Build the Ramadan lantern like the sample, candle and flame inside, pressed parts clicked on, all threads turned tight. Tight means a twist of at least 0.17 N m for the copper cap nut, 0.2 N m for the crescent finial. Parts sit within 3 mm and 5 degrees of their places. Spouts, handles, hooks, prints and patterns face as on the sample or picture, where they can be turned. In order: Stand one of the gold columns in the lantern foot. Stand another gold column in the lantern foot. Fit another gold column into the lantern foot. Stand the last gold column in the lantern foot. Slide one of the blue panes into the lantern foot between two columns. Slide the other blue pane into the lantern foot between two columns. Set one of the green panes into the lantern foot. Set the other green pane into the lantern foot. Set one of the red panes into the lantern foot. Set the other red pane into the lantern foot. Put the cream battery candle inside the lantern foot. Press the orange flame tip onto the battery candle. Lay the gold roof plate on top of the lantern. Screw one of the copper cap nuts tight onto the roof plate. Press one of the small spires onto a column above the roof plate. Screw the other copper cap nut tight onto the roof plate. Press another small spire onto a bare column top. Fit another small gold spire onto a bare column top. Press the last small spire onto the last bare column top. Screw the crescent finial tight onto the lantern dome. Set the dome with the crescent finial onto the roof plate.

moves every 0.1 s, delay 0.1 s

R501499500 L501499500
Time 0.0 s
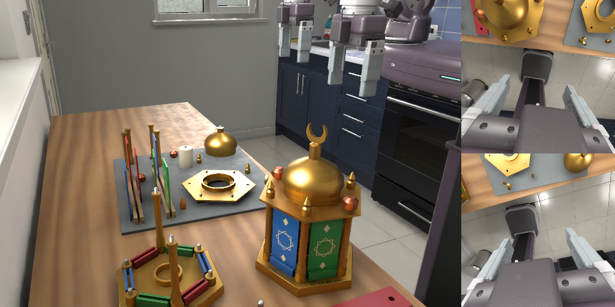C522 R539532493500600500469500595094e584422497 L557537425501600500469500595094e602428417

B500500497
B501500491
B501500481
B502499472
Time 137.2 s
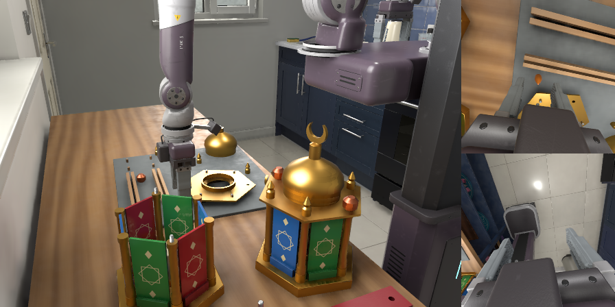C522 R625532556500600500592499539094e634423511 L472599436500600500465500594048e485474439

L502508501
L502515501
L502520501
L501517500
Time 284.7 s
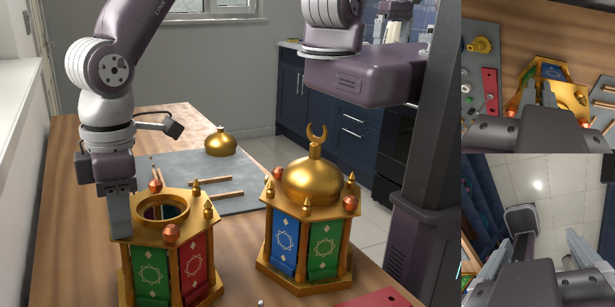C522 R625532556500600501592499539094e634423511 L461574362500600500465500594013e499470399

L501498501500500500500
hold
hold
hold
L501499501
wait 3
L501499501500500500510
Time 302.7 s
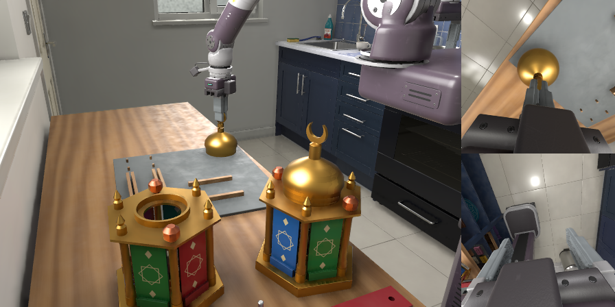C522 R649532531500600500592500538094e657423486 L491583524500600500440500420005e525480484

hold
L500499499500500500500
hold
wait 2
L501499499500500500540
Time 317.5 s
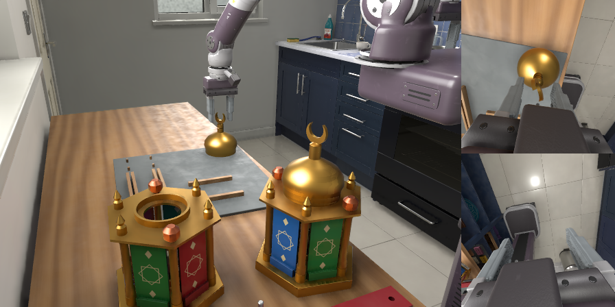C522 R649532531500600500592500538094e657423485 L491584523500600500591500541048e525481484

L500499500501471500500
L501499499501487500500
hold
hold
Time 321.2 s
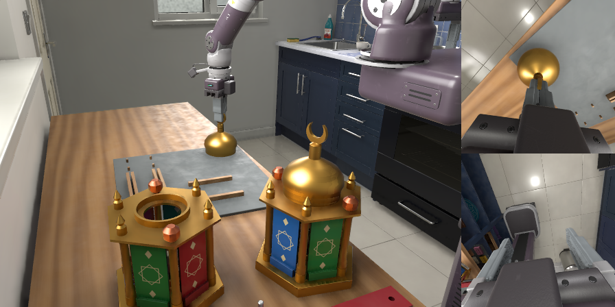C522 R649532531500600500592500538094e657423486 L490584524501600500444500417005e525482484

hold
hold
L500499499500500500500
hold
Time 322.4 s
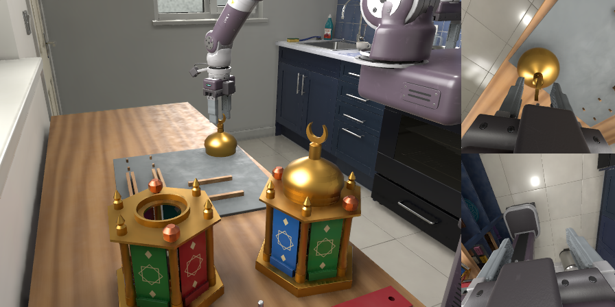C522 R649532531500600500592500538094e657423485 L490584524501600500437501422047e525482484

L502499498500476501500
L502499498500461500500
L501499498500450500500
L500499499500443500500
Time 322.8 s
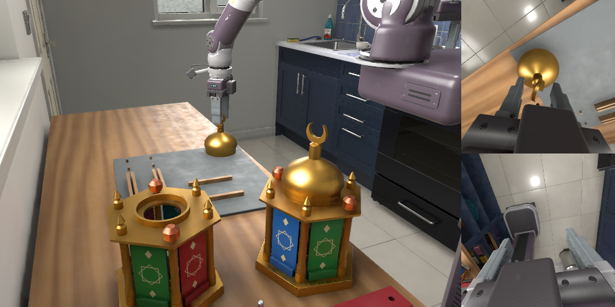C522 R649532531500600500592500538094e657423485 L491584524500600500466500406047e525481484

L500499500501441500500
L501499499501440500500
L501499499500440500500
L501499499500441500500
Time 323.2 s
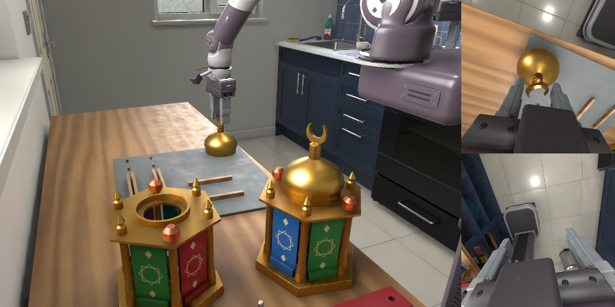C522 R649532531500600500592500538094e657423485 L491584523500600500559500420047e525481484

L501499499500442500500
L501499499500441500500
L500499499500440500500
L500499499501441500500
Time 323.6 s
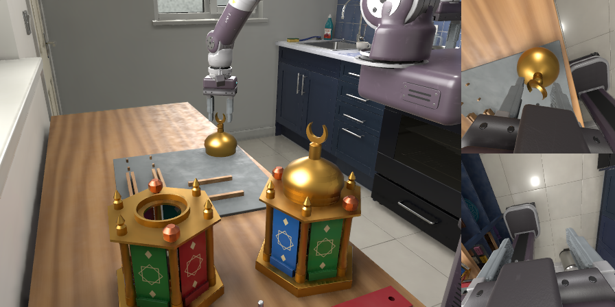C522 R649532531500600500592500538094e657423485 L491584523500600500600500494047e525481484

L501499499501441500500
L501499499501448500500
L501499500500460500500
L501499500500476500500
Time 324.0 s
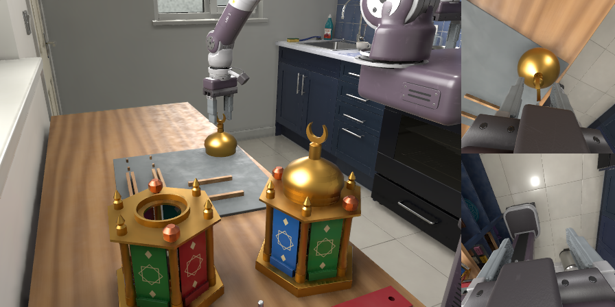C522 R649532531500600500592500538094e657423485 L491584523499600500573500568047e525481484

L501499499500490500500
hold
hold
L500499499500500500460
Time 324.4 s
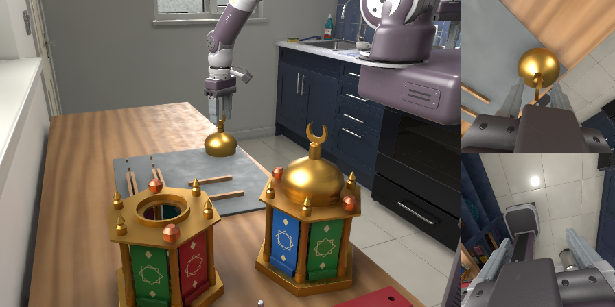C522 R649532531500600500592500538094e657423486 L491584523500600500562501578047e525481484

L500499499500500500460
L501499500500500500460
L501499500501500500486
hold
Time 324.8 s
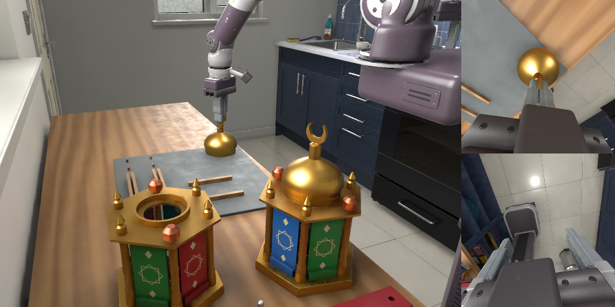C522 R649532531500600500592500538094e657423485 L491584524500600500562500578006e525481484

hold
L501499499500501500500
L501500499500510500500
L501503499500523500500
L500503499500538500500
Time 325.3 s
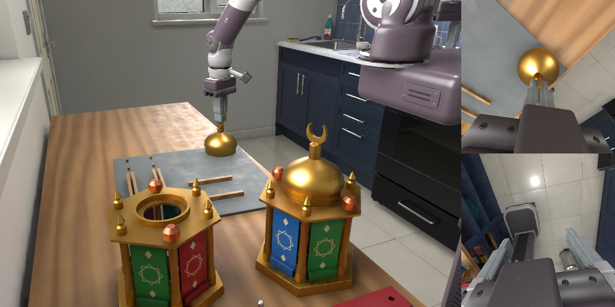C522 R649532531500600500592500538094e657423486 L491584524500600500567500575005e525481484

L501504499500551500500
L501504499499558501500
L501504499499560501500
L501504499500549500500
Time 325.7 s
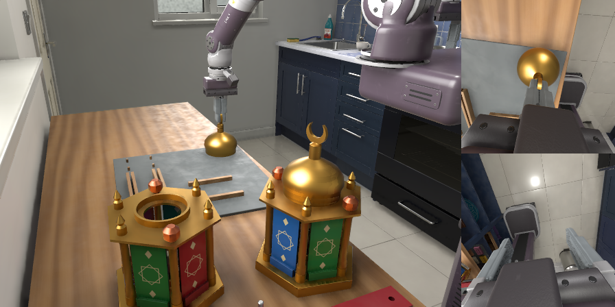C522 R649532531500600500592500538094e657423486 L490584524500600500599500515005e525482484

L501504498500533500500
L501504498499523501500
L502504498499520501500
L502504498500520501500
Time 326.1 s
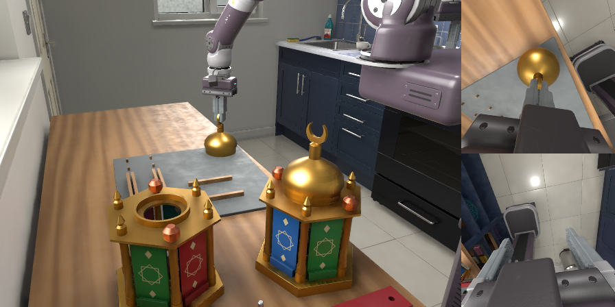C522 R649532531500600500592500538094e657423486 L490584524500600500592500461005e525482484

L502504498500521500500
L501504498499532500500
L502504498499548501500
L502504498500557501500
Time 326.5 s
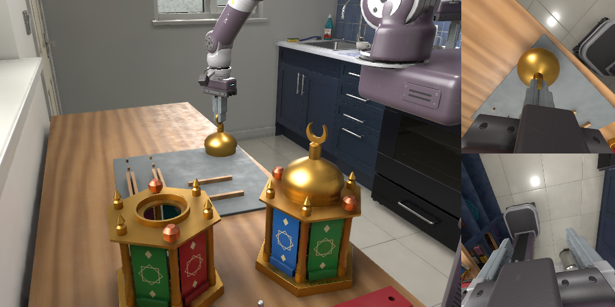C522 R649532531500600500592500538094e657423486 L490584524501600500572500431005e525482484

L502504498499558501500
L502504498499548501500
L502504498500532501500
L501504497500523501500
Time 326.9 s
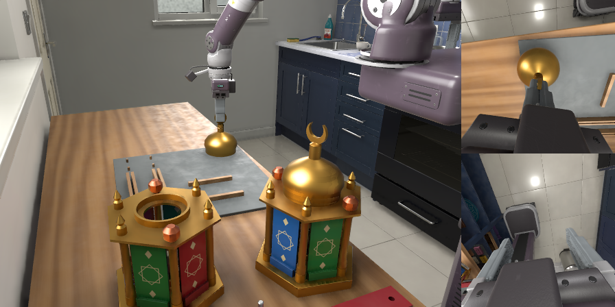C522 R649532531500600500592500538094e657423486 L490584524500600500501500400005e525482484

L501504497500521501500
L501504498499520501500
L501504498499520501500
L501504498500517500500
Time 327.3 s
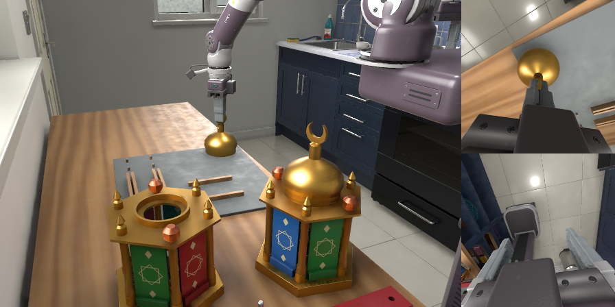C522 R649532531500600500592500538094e657423486 L490584524500600500473500404005e525482484

L501504497500514501500
L502504497500512501500
L502504498500511501500
L501504498500511500500
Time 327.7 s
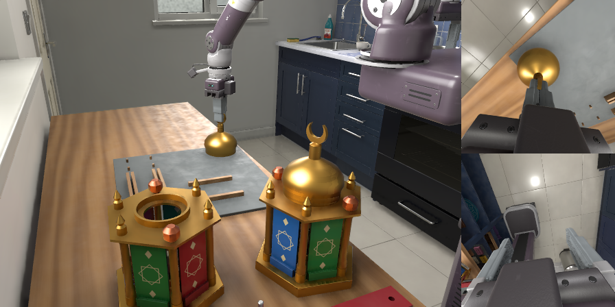C522 R649532531500600500592500538094e657423486 L490584524500600500449500414005e525482484

L501504498500511500500
L501504497500508501500
hold
hold
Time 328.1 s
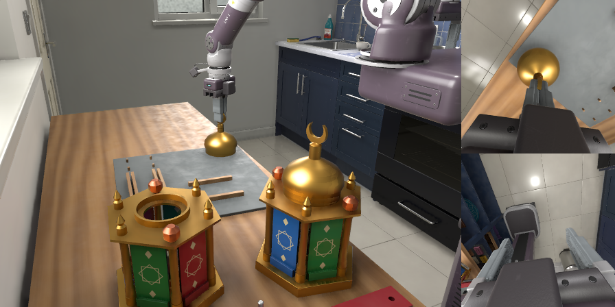C522 R649532531500600500592500538094e657423486 L490584524500600500437500422005e525482484

hold
L500499499500500500500
hold
hold
hold
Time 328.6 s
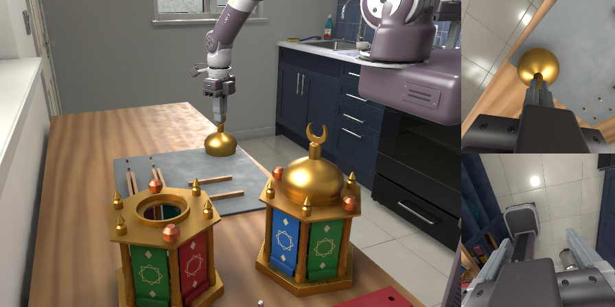C522 R649532531500600500592500538094e657423486 L490584524501600500437500423005e525482484

hold
L501499499500500500540
L500499499500500500540
L500499499500500500537
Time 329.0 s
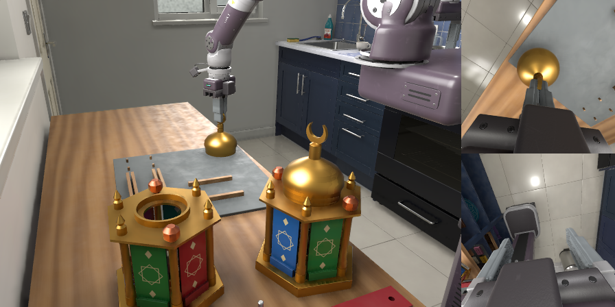C522 R649532531500600500592500538094e657423485 L490584524501600500437500422011e525482484

hold
L501499499500494501500
L502499499500481501500
L502499498500466500500
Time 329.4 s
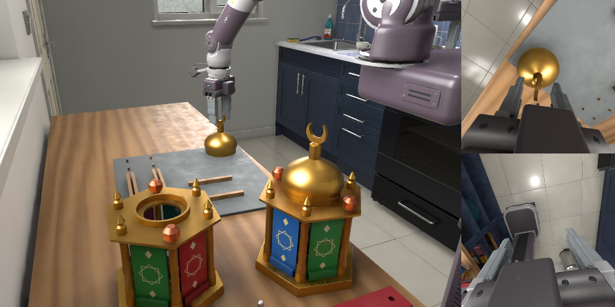C522 R649532531500600500592500538094e657423485 L490584524500600500439500420048e525482484

L501499498501453500500
L501499499501444500500
L501499500500441500500
L501499499500440500500
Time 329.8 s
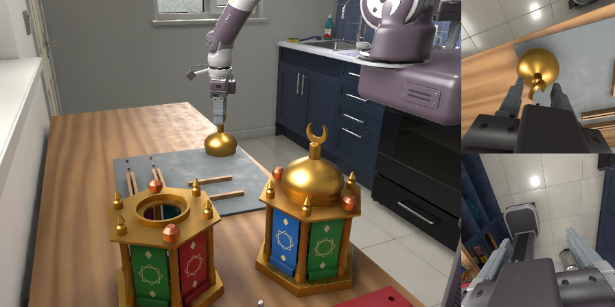C522 R649532531500600500592500538094e657423485 L490584523500600500489500401048e525481484

L501499499500441500500
L501499499500441500500
L500499499501441500500
L500499499501440500500
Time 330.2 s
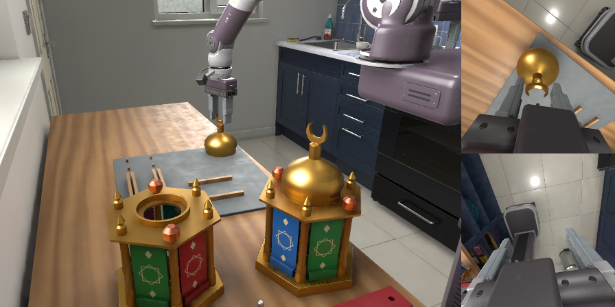C522 R649532531500600500592500538094e657423485 L491584523500600500577500437048e525481484

L501499499500440500500
L501499500500440499500
L501499500501441500500
L501499499501446500500
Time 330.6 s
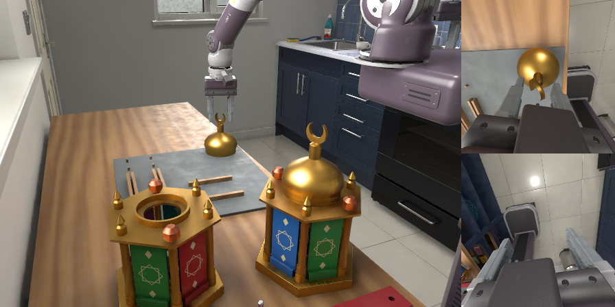C522 R649532531500600500592500538094e657423485 L491584524500600500598500520048e525481484

L501499499500456500500
L500499499500471500500
L500499499500486500500
hold
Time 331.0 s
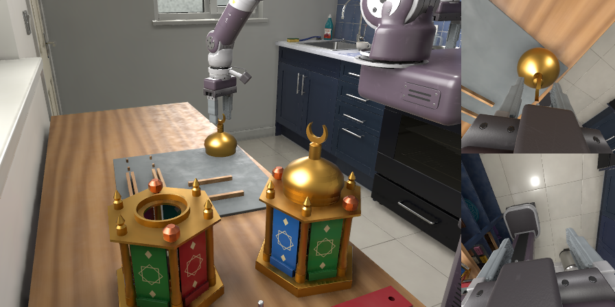C522 R649532531500600500592500538094e657423485 L491584524500600500566500575048e525481484

hold
L501499499501500500460
L501499499501500500460
L501499499500500500467
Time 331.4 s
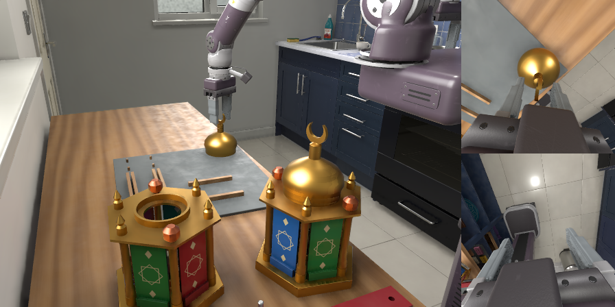C522 R649532531500600500592500538094e657423485 L491584523500600500563500578033e525481484

hold
hold
hold
hold
